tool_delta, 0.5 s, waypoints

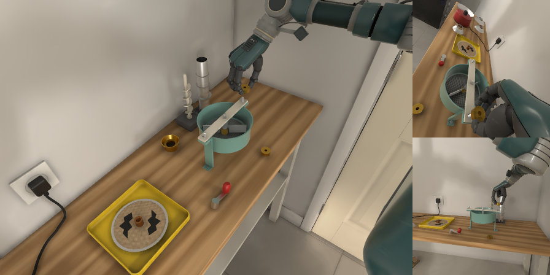R 92 453 648, 0 100 1, -88 0 -48, 22, tips 15 29 124, 24 66 125, 6 66 125, -10 42 56, -22 41 51. Base. Camera 640, -3 71 70, 100 4 0

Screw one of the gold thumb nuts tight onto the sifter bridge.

R500502513500500500485t500513496i499493498m501493498r500500500l500500500 B500500500
